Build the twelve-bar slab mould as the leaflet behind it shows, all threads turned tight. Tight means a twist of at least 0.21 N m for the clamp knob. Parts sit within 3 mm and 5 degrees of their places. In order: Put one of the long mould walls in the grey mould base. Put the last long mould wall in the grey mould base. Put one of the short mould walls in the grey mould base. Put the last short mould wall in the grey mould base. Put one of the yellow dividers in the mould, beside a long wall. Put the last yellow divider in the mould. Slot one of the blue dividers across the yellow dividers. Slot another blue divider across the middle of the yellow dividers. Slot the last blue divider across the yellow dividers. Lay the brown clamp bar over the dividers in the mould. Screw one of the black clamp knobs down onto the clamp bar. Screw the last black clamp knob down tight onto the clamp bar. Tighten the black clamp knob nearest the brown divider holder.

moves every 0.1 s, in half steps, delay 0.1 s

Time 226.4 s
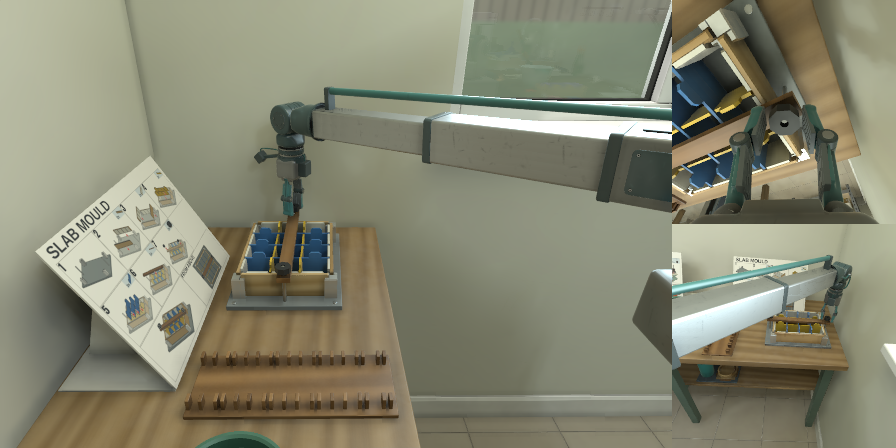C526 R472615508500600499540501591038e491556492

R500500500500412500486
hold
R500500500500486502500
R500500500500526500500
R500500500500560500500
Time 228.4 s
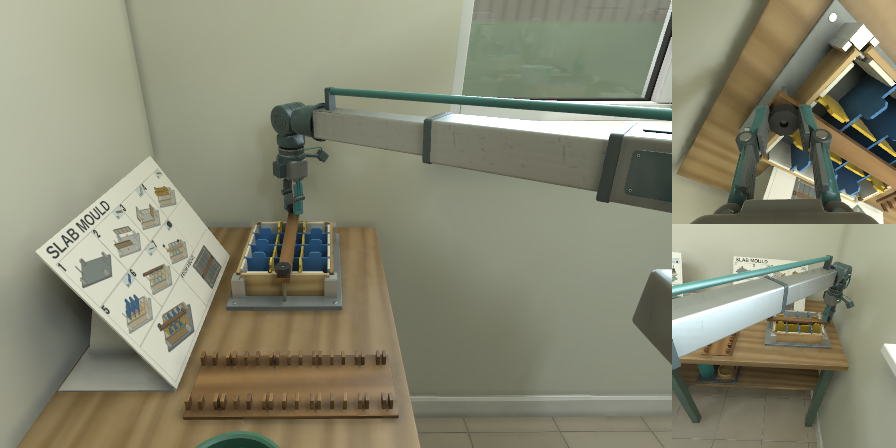C526 R472615509499600500564500423029e491556492

R500500500498648498500
R500500500500622500500
R500500500500590500500
R500500500500552500500
hold
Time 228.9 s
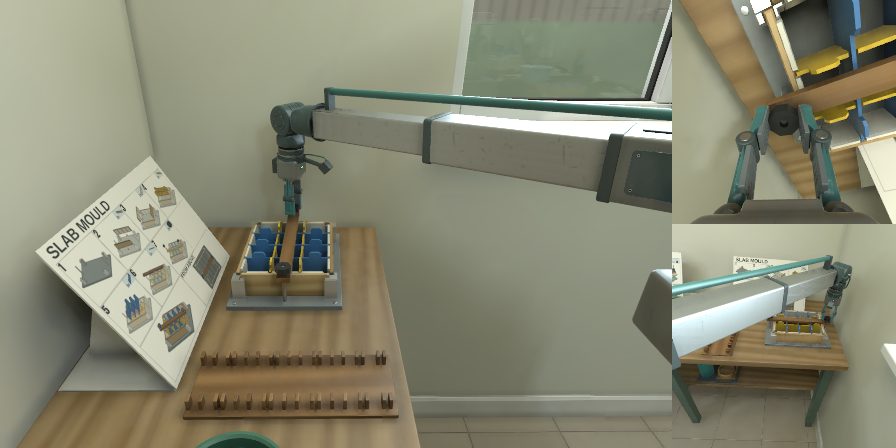C526 R472615509500600500464500407029e491556492

hold
hold
hold
R500500500500496500510
R500500500500488500508
R500500500500462500500
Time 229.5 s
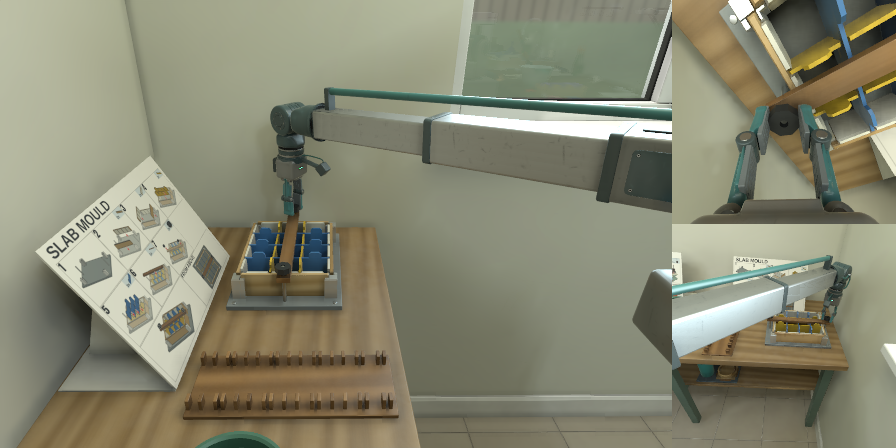C526 R472615509500600500455500411029e491556492

R500500500500430500500
R500500500500394500500
R500500500500368500500
R500500500500354500500
R500500500500346502500
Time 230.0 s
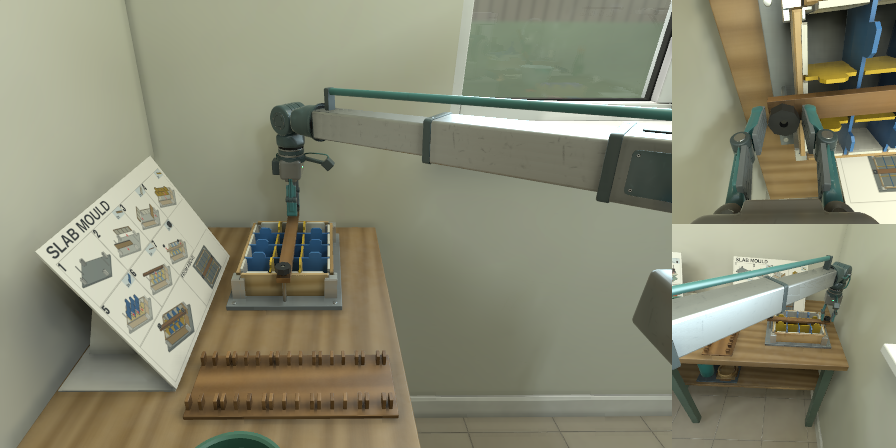C526 R472615509500600500505500400037e491556492

R500500500500346502500
R500500500500344502500
R500500500500346500500
R500500500502344500500
R500500500502346500500
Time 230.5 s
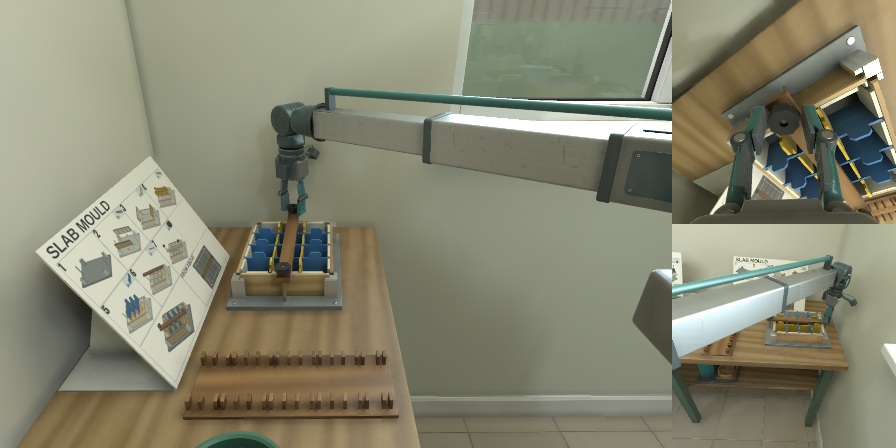C526 R472615508499600500587500450037e491556492

R500500500500344500500
R500500500500346500500
R500500500500344500500
R500500500500346502500
R500500500500344500500
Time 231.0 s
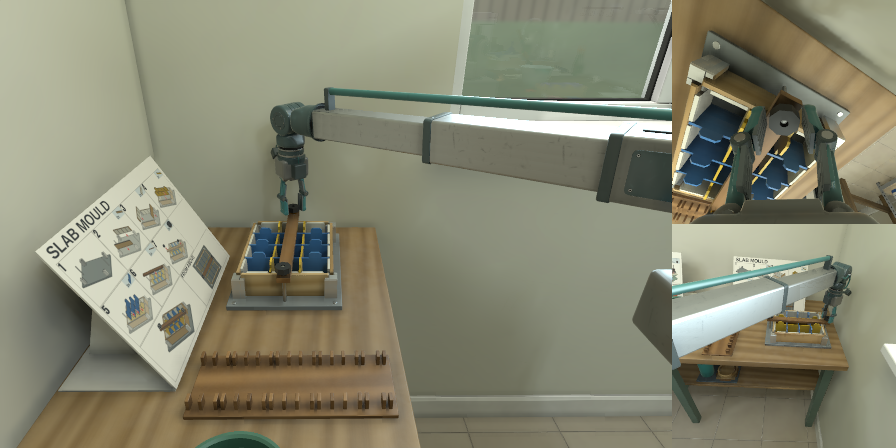C526 R472615508500600500577501564037e491556492

R500500500500346500500
R500500500502350500500
R500500500500376502500
R500500500500410502487
R500500500500452500500
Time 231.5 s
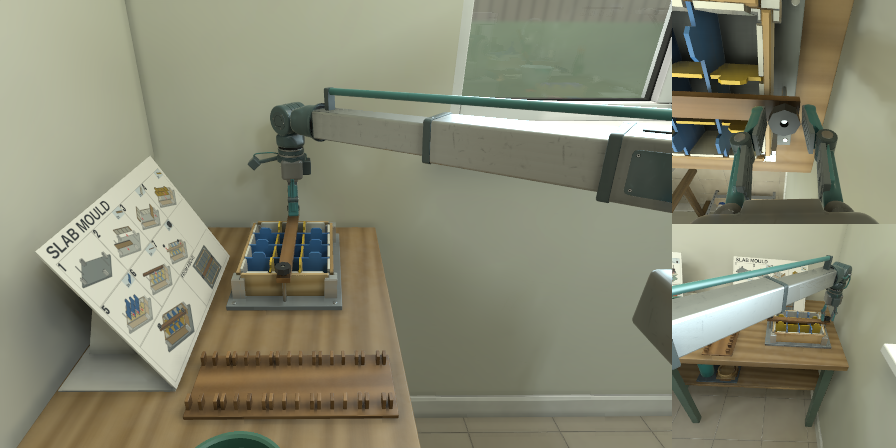C526 R472615508500600500481500598037e491556492

R500500500500488500500
R500500500500530500500
R500500500500570500500
R500500500500608500500
R500500500500632498494
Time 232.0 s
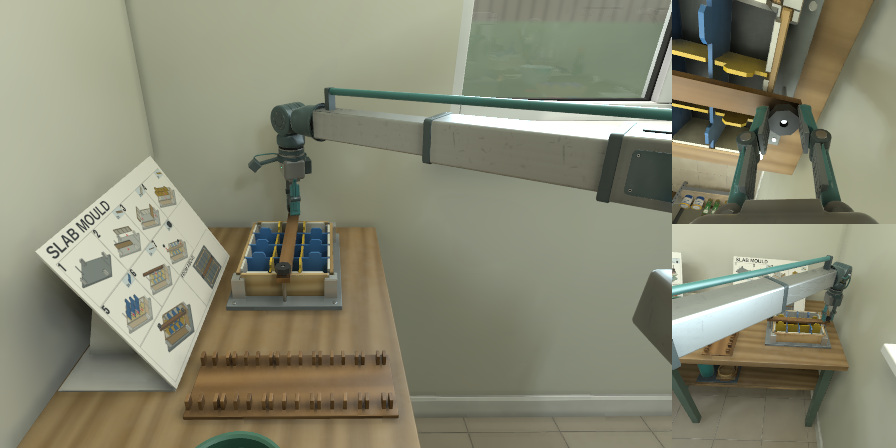C526 R472615509499600500476500597029e491556492

R500500500500646500500
R500500500500652498500
R500500500498656500500
R500500500498656500500
R500500500498656500500
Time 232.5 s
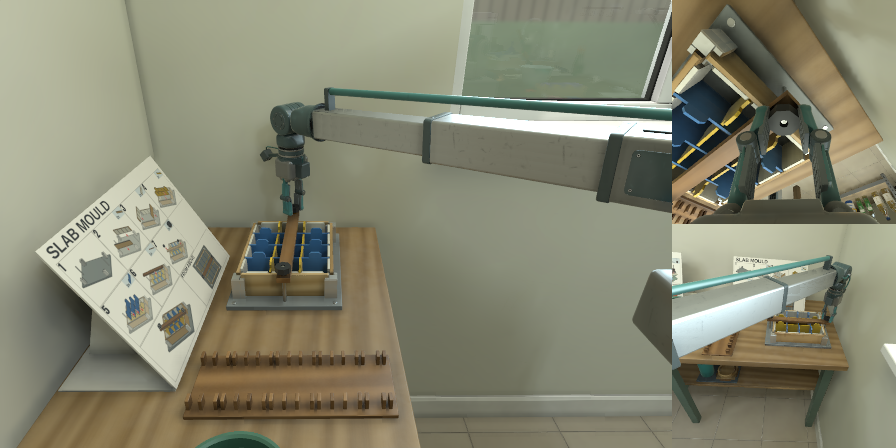C526 R472615509500600500569500572029e491556492

R500500500498654500500
R500500500498654500500
R500500500500654500500
R500500500500656498500
R500500500500656498500
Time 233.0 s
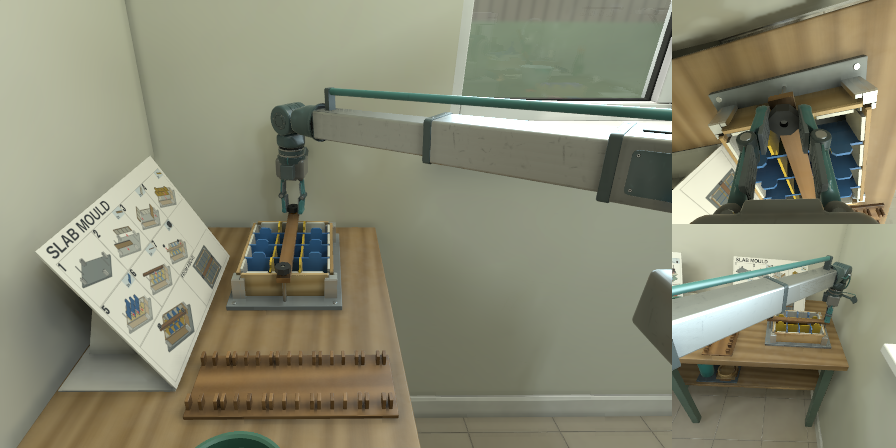C526 R472615509499600500598501481029e491556492

R500500500498656500500
R500500500498656500500
R500500500498656500500
R500500500498650500500
R500500500498624500500
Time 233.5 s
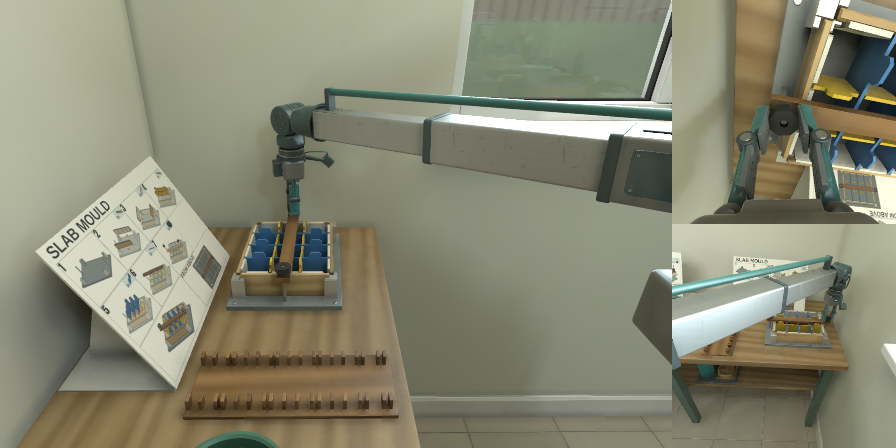C526 R472615509499600500526500403029e491556492

R500500500498590500500
R500500500498552500500
hold
hold
hold
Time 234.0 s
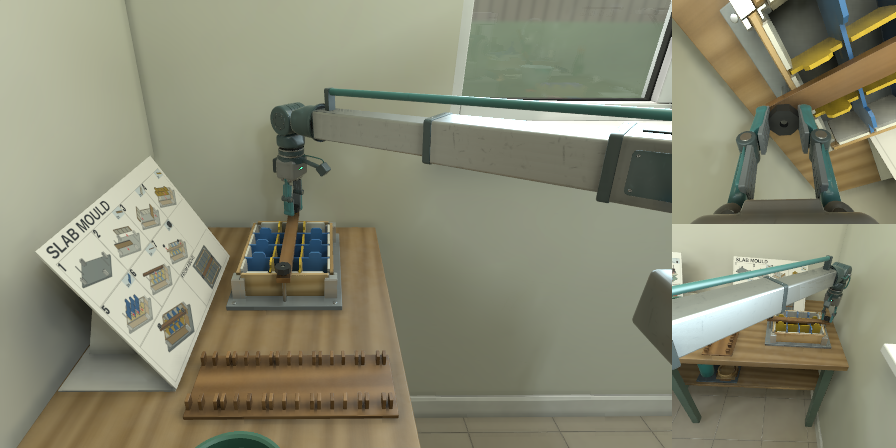C526 R472615509500600500455500411029e491556492

hold
R500500500500496500510
R500500500500488500509
R500500500500466500500
R500500500500438500500
R500500500500402500500
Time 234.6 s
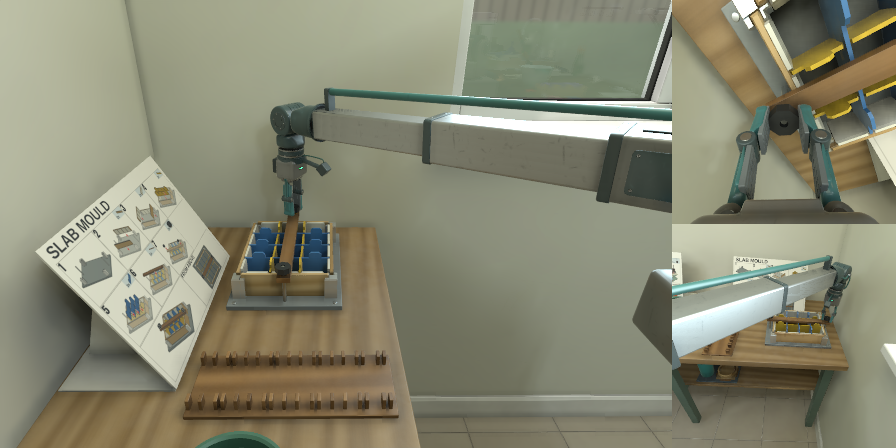C526 R472615509500600500457500410029e491556492

R500500500500374500500
R500500500500356500500
R500500500500350500500
R500500500500348500500
R500500500500348500500
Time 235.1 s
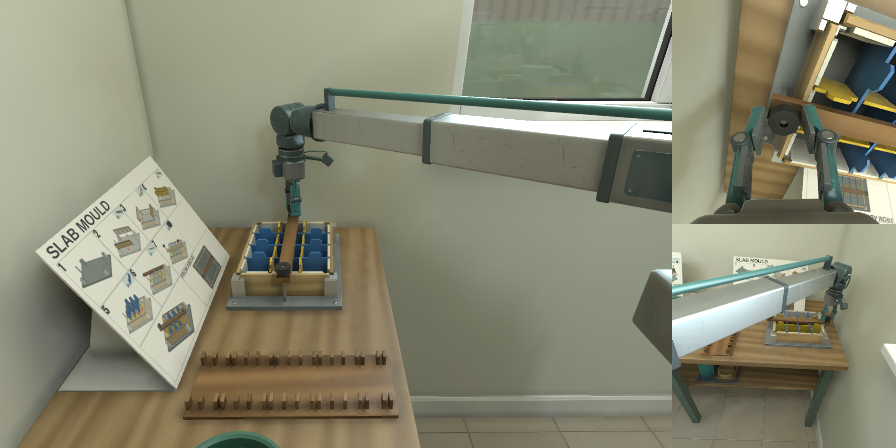C526 R472615509500600500543500410038e491556492

R500500500500346500500
R500500500500346502500
R500500500500346502500
R500500500500346500500
R500500500500346500500
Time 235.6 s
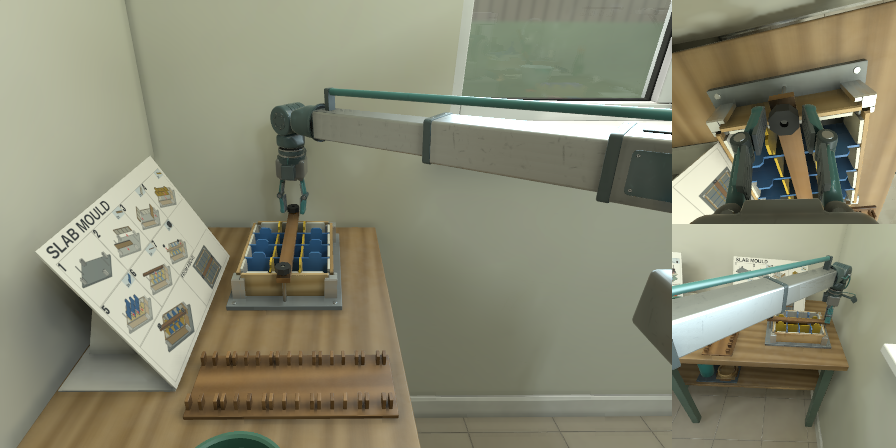C526 R472615509499600500600501497038e491556492

R500500500500348500500
R500500500500348500500
R500500500500348502500
R500500500502346502500
R500500500500352502500
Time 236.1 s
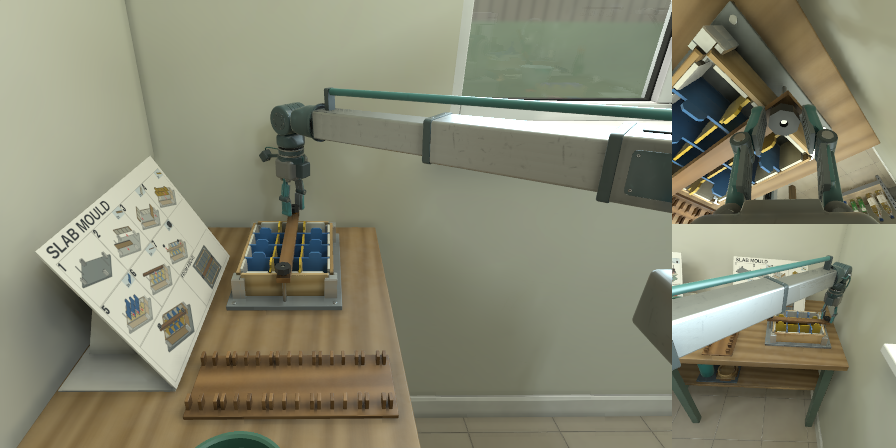C526 R472615509500600499549501587038e491556492

R500500500502378500500
R500500500500412500487
R500500500500452500500
R500500500500486500500
R500500500500526500500
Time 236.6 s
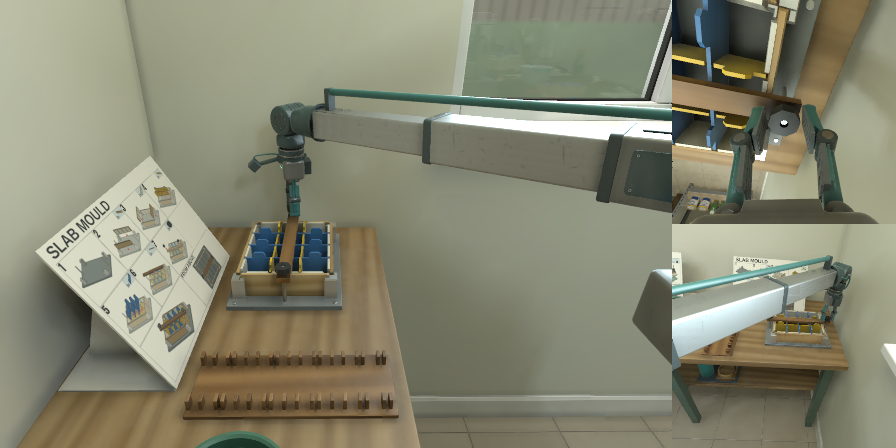C526 R472615508499600499471500596038e491556492

R500500500500560500500
R500500500500598500500
R500500500500626500500
R500500500500644498500
R500500500498650498491
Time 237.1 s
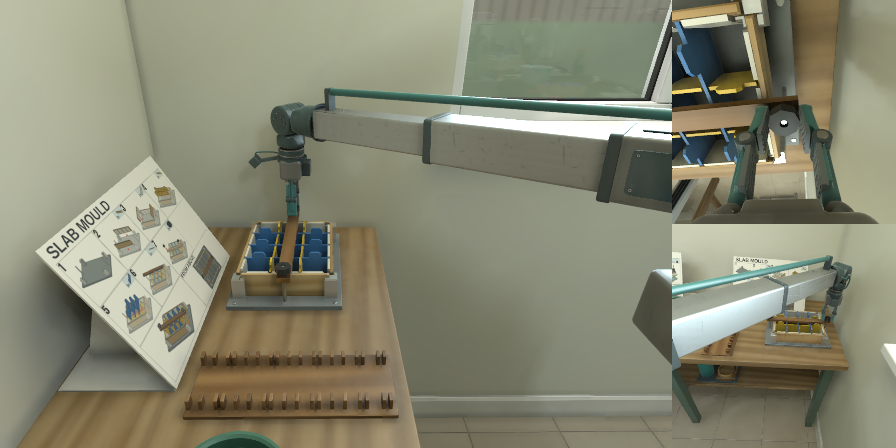C526 R472615509499600500515500599031e491556492

R500500500498652500500
R500500498500654500500
R500500498500654500500
R500500498498654500500
R500500500498654500500
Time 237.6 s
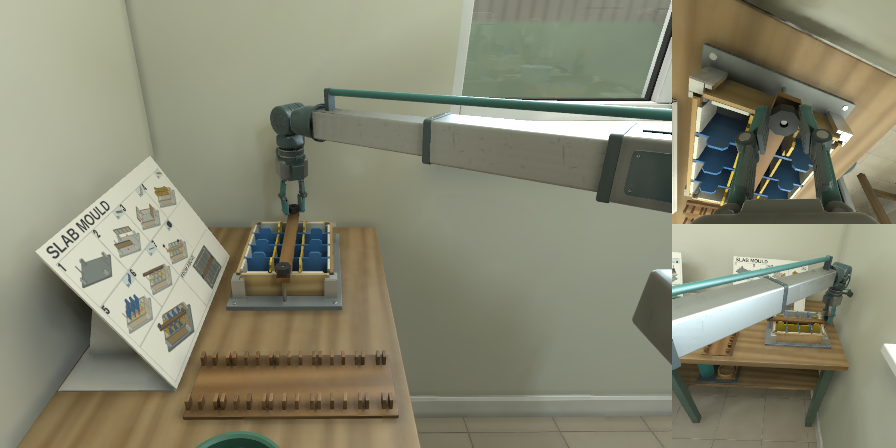C526 R472615509500600500594500533030e491556492

R500500500498654500500
R500500500500652500500
R500500498500652500500
R500500498500654500500
R500500498498654500500
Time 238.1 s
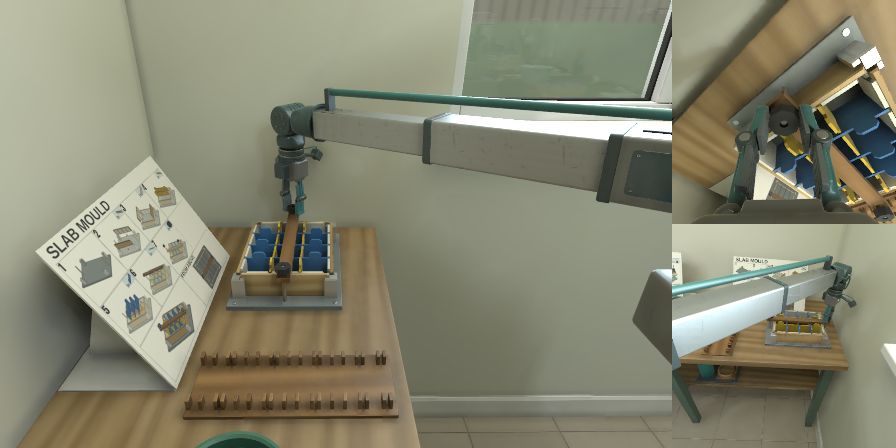C526 R472615509499600500573500431030e491556492

R500500500498654500500
R500500500498648500500
R500500500498622500500
R500500500498590498500
R500500500498552500500
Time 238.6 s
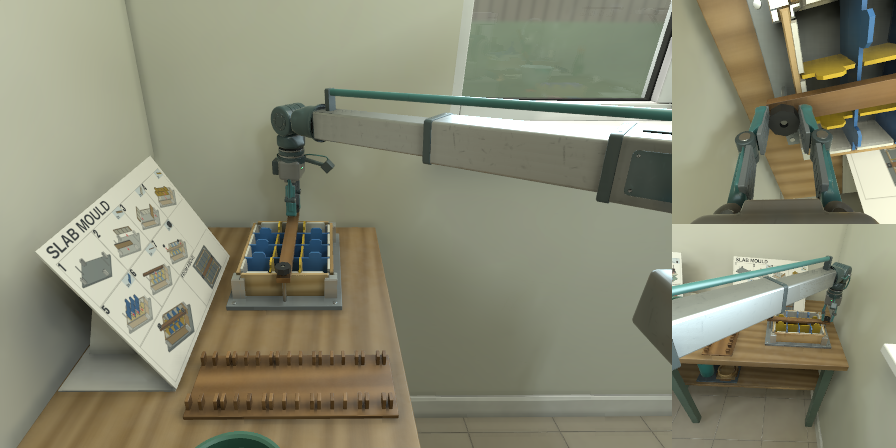C526 R472615509499600500476500403030e491557492

hold
hold
hold
hold
R500500500500496500510
R500500500500488500508
